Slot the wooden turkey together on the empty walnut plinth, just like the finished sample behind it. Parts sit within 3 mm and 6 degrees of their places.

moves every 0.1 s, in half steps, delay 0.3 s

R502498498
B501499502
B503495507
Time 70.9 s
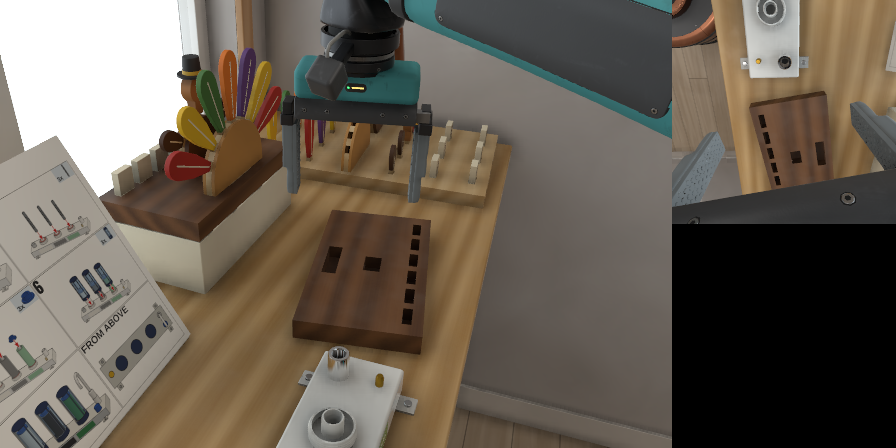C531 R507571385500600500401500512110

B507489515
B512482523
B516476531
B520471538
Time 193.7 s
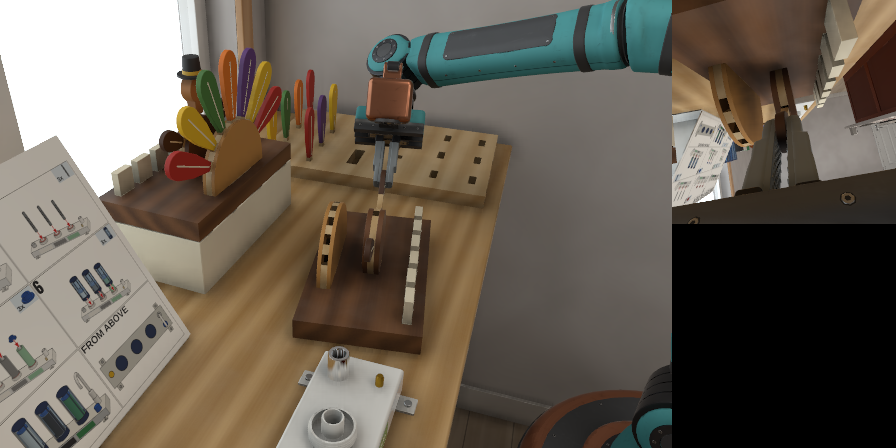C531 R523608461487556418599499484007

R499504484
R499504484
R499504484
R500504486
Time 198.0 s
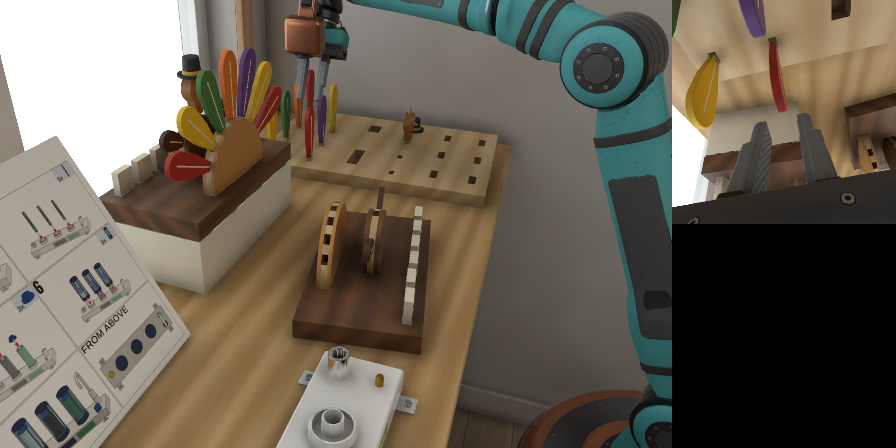C531 R492598531486590458595500470024

R501556497
R501544497
R501526497
hold
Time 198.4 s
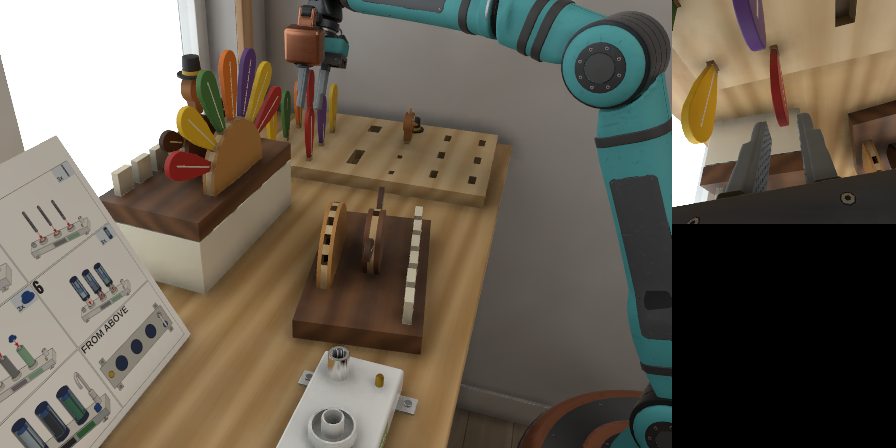C531 R492603531486590458595500469024

hold
R501498497500500500476
hold
hold
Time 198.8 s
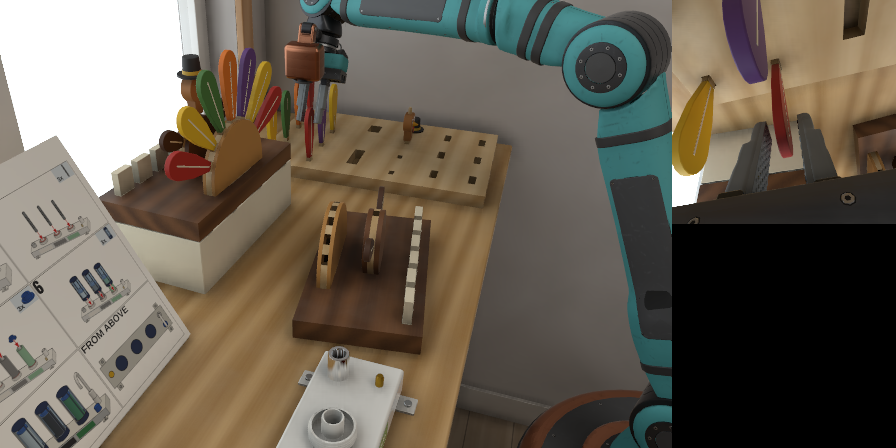C531 R492610531486590459595500469024

hold
R501496497
R501484497
R501470497
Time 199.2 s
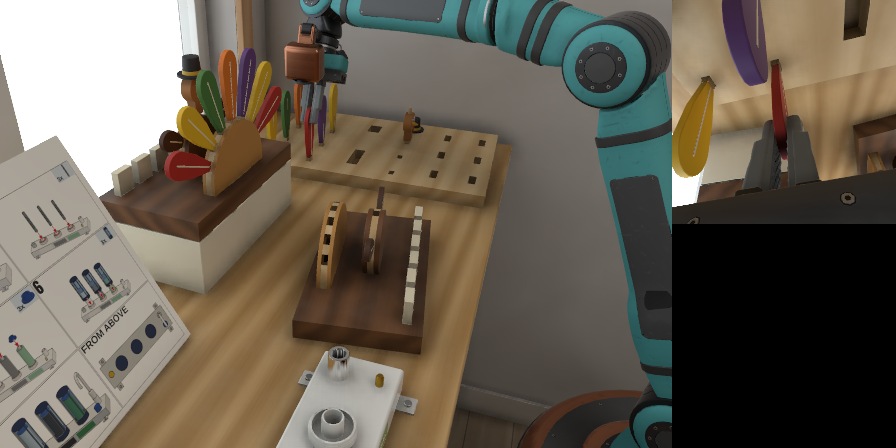C531 R492610531486590458595500469007

R501456496
R502448493
R507446477502500499500
R514448458504500499500
R519446427510500497500
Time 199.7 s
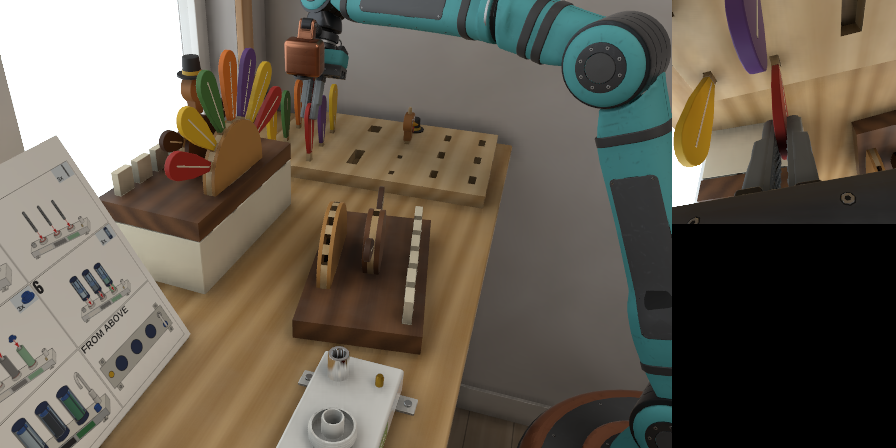C531 R492607531486590458595500469007

R523442400516498497500
R520444380522498497500
R519446370528498495500
R516450365532498494500
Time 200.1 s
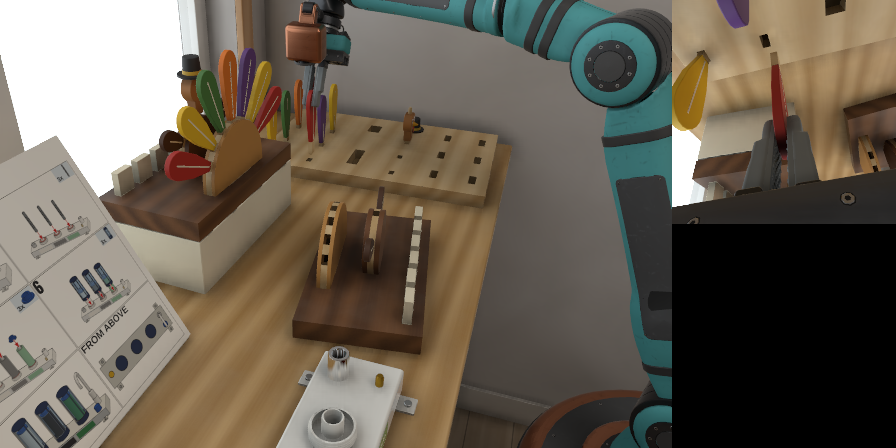C531 R493599526487591460595500469007

R512454364536496493500
R510458363536496493500
R508462362536496493500
R509466360535496492500
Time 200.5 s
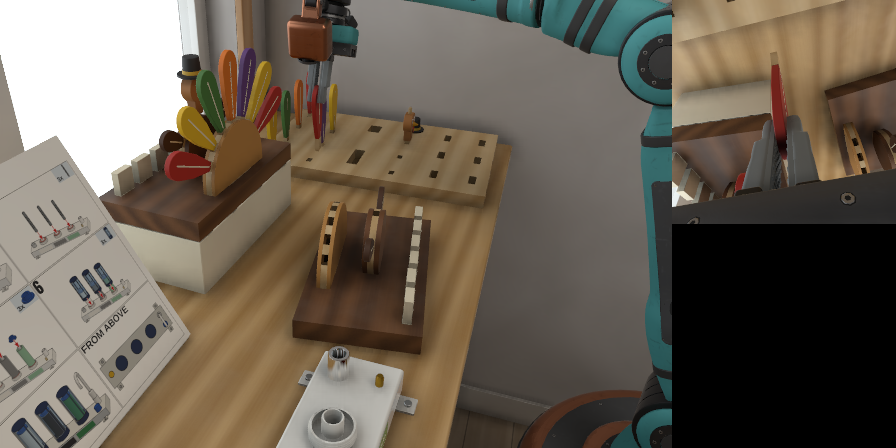C531 R496591506490596473596502471007

R507470359535496492500
R504474360535496492500
R503478358533496493500
R502484359533498493500
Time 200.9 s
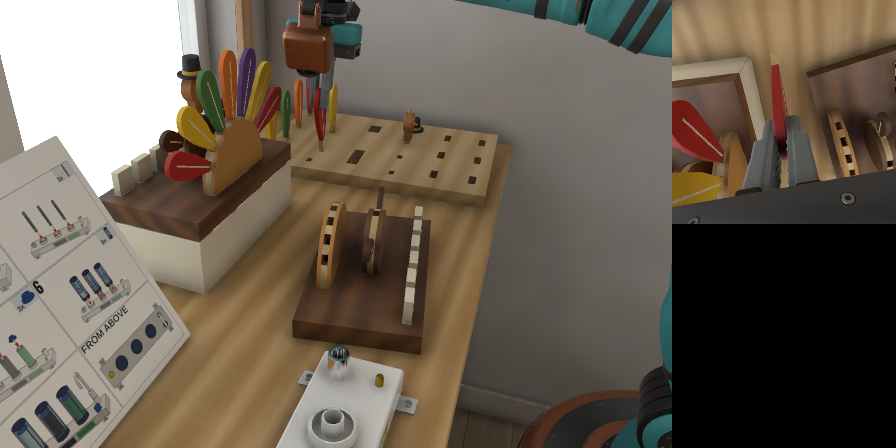C531 R497585485494600492596503473007

R501490357533496492500
R501496357535496491500
R498504358535496491500
R498510359535496492500
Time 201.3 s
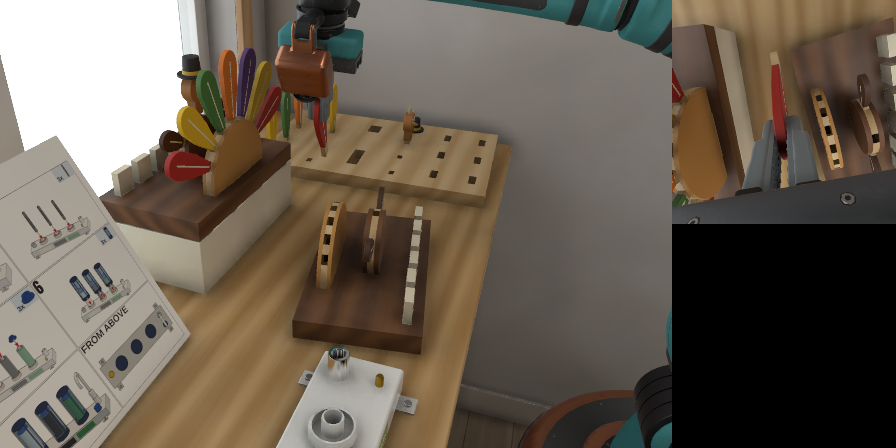C531 R497581462499599511597504476007

R497516361533498491500
R496526362533498491500
R495536364532498489500
R497546368534496489500
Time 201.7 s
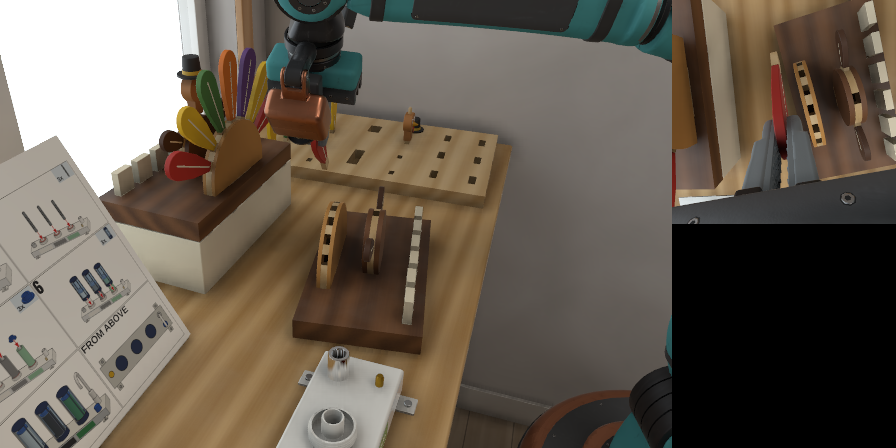C531 R497582440503595531598504478007

R496554374532496489500
R497568380531498490500
R499576390527498493500
R502582412519500494500
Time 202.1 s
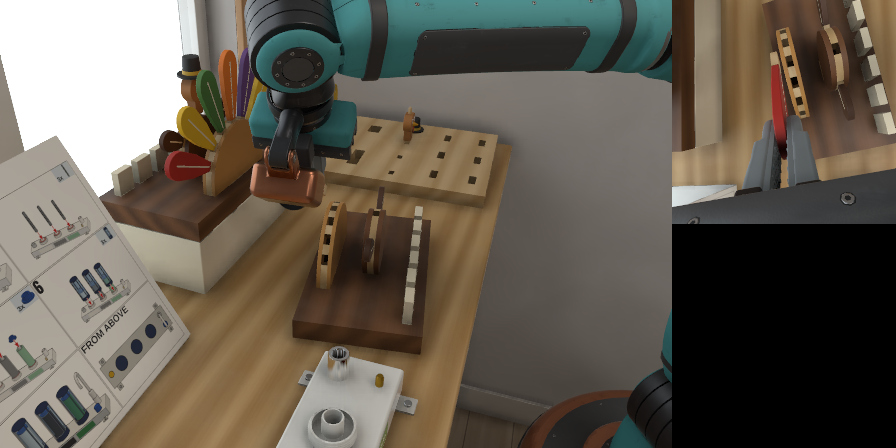C531 R496587418508587548598502480007

R503576438511500496500
R505558473
R506538497502500500500
hold
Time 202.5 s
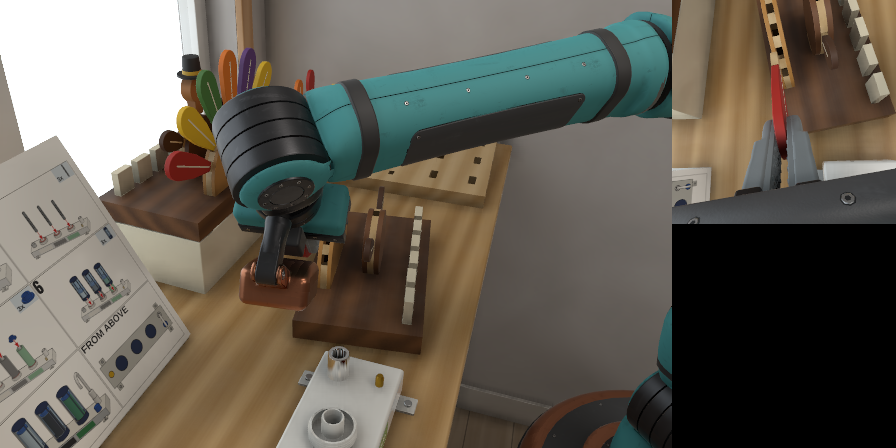C531 R495599400511578562598500482007

R505506507
hold
hold
hold
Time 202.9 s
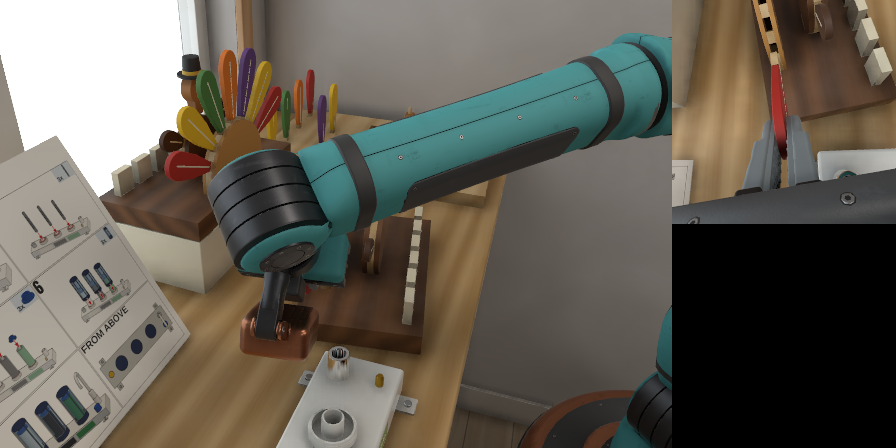C531 R495607397512576564598500482007

hold
hold
R503496504
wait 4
R503498504
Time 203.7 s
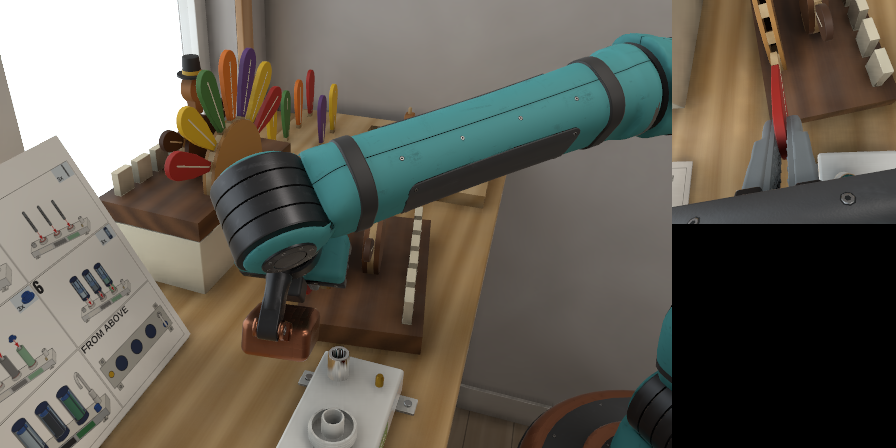C531 R496607397512576564598500482007

R503498508
R504500511
R504502513
R505502513
R505502513
R505502513
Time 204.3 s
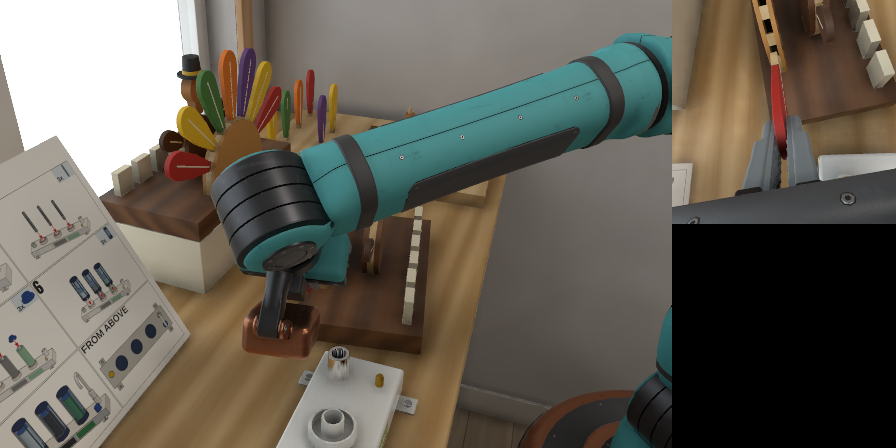C531 R496607398512576564598500482007

R507504515
R507504515
R505504513
R505502513
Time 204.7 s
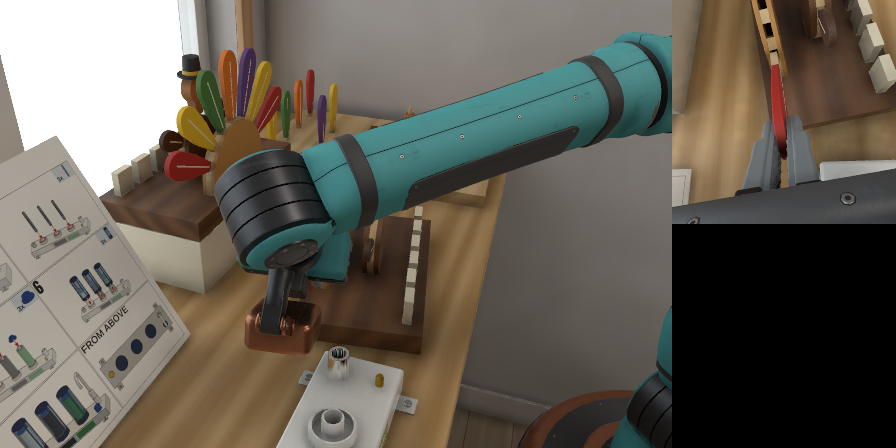C531 R496608400512576564598500482007

R505502513
R505502515
R505504515
R505504515
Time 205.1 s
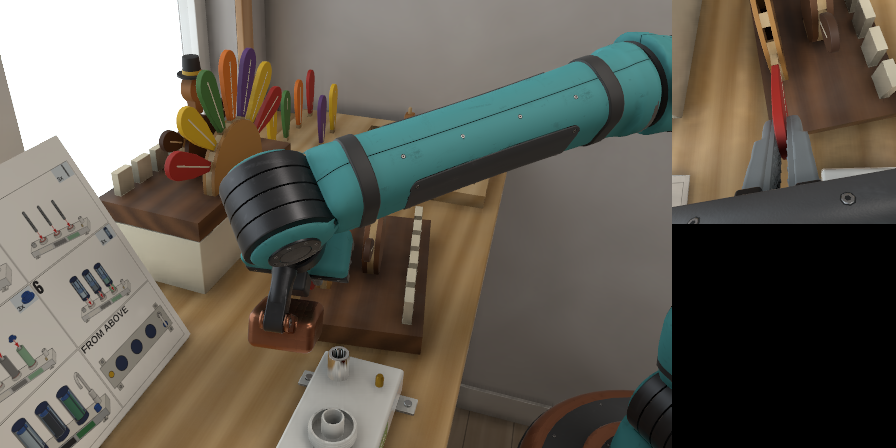C531 R496609402512576563598500482007

R504504513
R504502511
hold
hold
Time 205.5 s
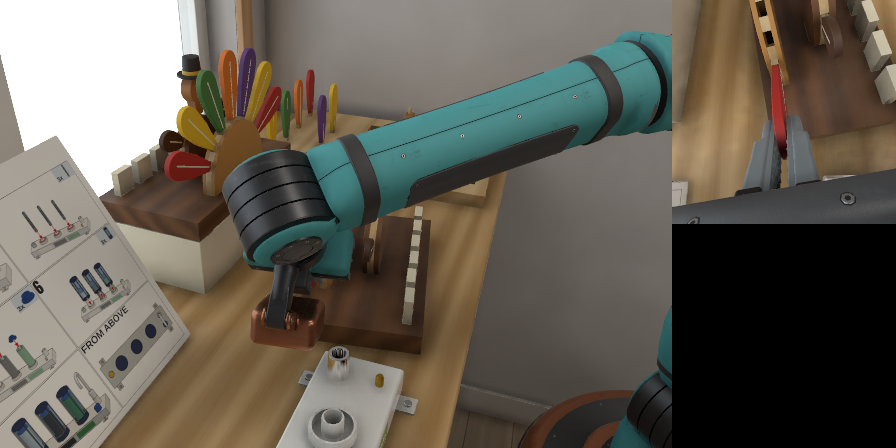C531 R497610404512576563598500482007

hold
hold
R502496502500500500513
hold
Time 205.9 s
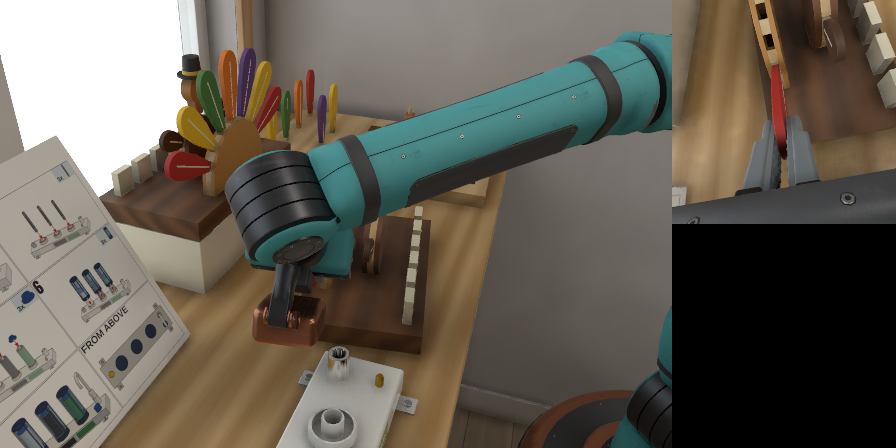C531 R497611406512576564598500482007

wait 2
R501496494
R499490482
R497482464
R494472444
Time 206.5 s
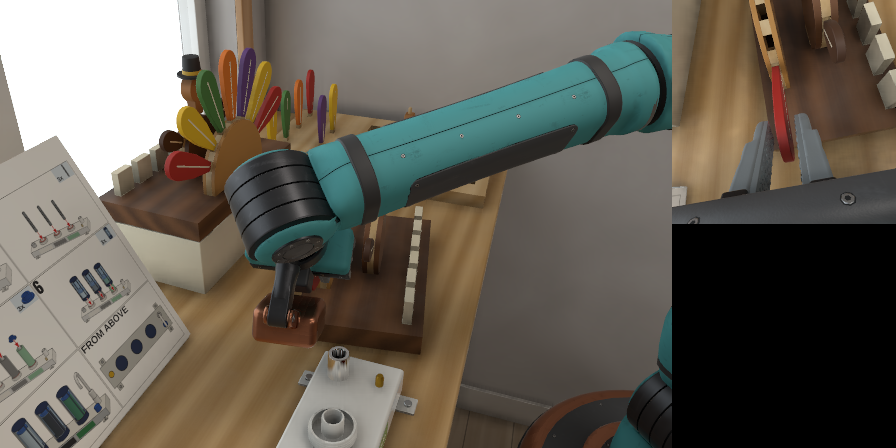C531 R497611406512576564598500482020

R494466444
R495462460
R500456498498500500504
R506448542496500501500
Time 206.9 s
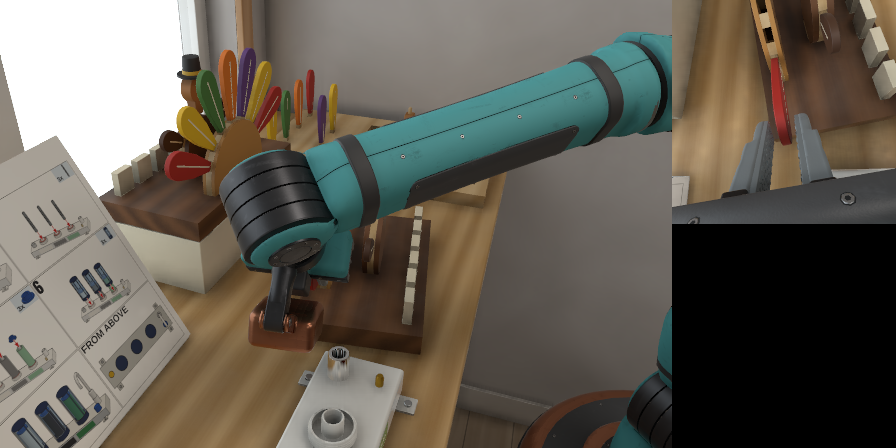C531 R496609401512576564598500482020

R511442581494500501500
R516436611491502504500
R517436627487502504500
R517438635483502505500
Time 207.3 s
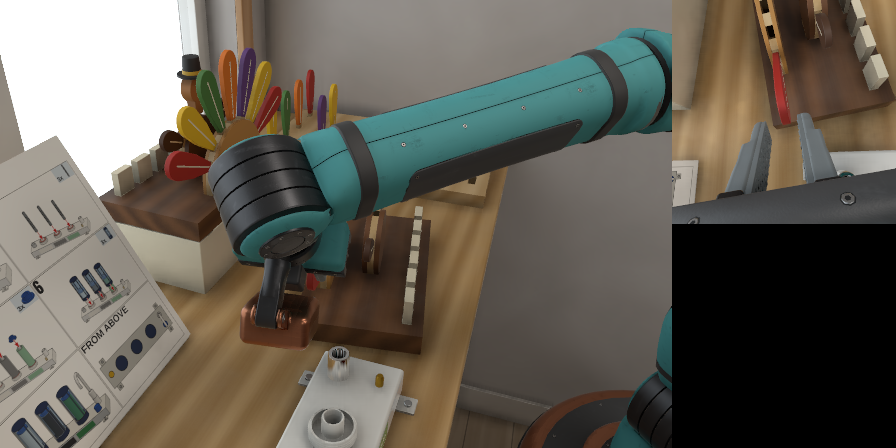C531 R495603398512577563598500482024

R516440639483502505500
R515444640481504506500
R513446640481504506500
R512450642481504506500
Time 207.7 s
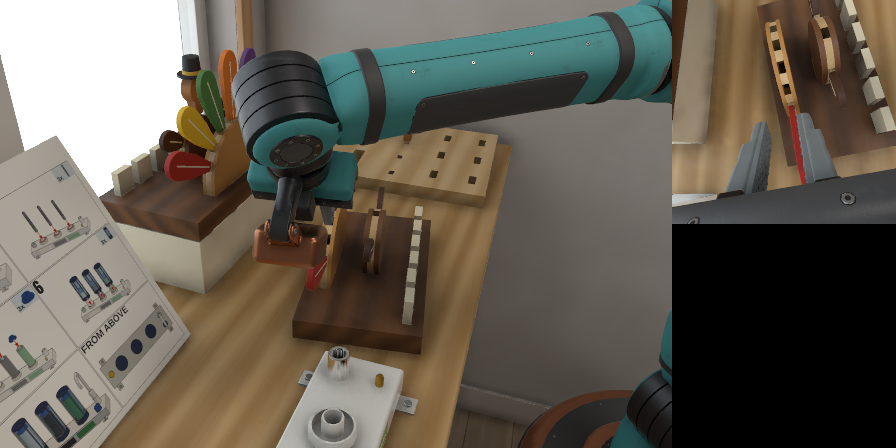C531 R498593416511581558598500481024

R510452643481504506500
R508454643481504506500
R505458644481504506500
R500460646481502506500
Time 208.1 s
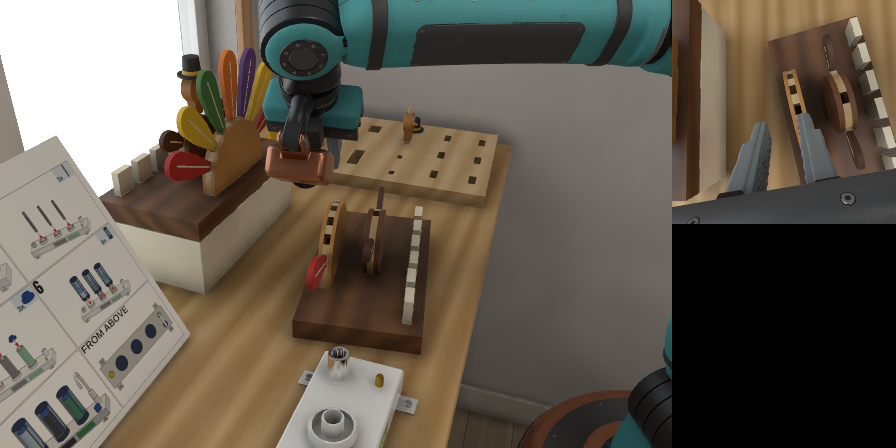C531 R499585438510587548598501479024

R497464646481502507500
R492468648481502507500
R488474647482504504500
R483480648483504504500
